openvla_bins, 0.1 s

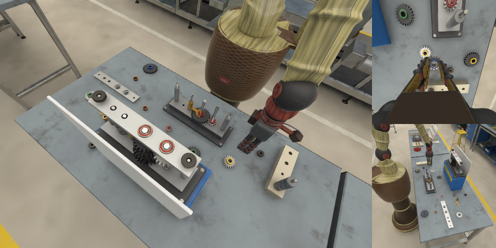R 224 75 609, -7 52 85, 58 -67 46, 25. Base. Camera 675, 8 -51 -86

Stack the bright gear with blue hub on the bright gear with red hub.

117 115 126 128 128 128 0 128 128 128
